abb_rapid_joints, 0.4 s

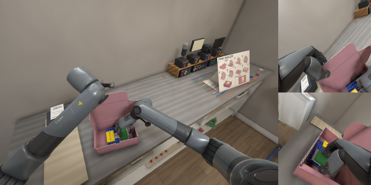R joints 25 32 -35 98 70 -70 -49, 512 -57 844, 0 6 -100, 4 100 6, 40, tips 16 19 124, 26 75 125, 6 75 124, -15 75 121. L joints 45 26 -40 109 21 -93 51, 605 30 1073, 7 -1 -100, -99 10 -7, 20, tips 17 -28 124, 25 -65 124, 6 -63 125, -14 -63 121. Torso joints 711. Base. Camera 129 -25 1475, 73 -22 -65, -29 -96 0
T_ROB_R: MoveAbsJ [24.8,31.6,-35.2,97.8,70.0,-70.3,-48.8], vmax, fine, tool0;
T_ROB_R: g_MoveTo 39.5;
T_ROB_R: Set_thumb [16.4,18.9,123.6];
T_ROB_R: Set_index [26.1,74.9,124.7];
T_ROB_R: Set_middle [5.6,74.9,124.5];
T_ROB_R: Set_ring [-15.1,75.1,120.7];
T_ROB_L: MoveAbsJ [45.1,26.1,-39.9,108.7,21.0,-92.9,51.4], vmax, fine, tool0;
T_ROB_L: g_MoveTo 19.8;
T_ROB_L: Set_thumb [17.2,-28.0,123.7];
T_ROB_L: Set_index [25.2,-65.4,124.4];
T_ROB_L: Set_middle [5.6,-63.3,124.8];
T_ROB_L: Set_ring [-14.0,-63.3,120.9];
Set_torso [710.6];
Set_base [0.0,0.0,0.0];

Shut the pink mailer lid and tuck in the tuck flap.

T_ROB_R: MoveAbsJ [25.1,31.2,-36.1,96.5,69.3,-70.4,-48.9], vmax, fine, tool0;
T_ROB_R: g_MoveTo 42.2;
T_ROB_R: Set_thumb [16.5,18.7,123.6];
T_ROB_R: Set_index [26.1,73.0,124.6];
T_ROB_R: Set_middle [5.6,81.1,127.4];
T_ROB_R: Set_ring [-14.9,74.3,120.7];
T_ROB_L: MoveAbsJ [45.2,26.0,-39.9,108.3,21.0,-92.7,51.4], vmax, fine, tool0;
T_ROB_L: g_MoveTo 5.5;
T_ROB_L: Set_thumb [17.2,-35.5,123.6];
T_ROB_L: Set_index [25.0,-59.0,124.4];
T_ROB_L: Set_middle [5.6,-53.5,124.9];
T_ROB_L: Set_ring [-13.8,-55.2,121.0];
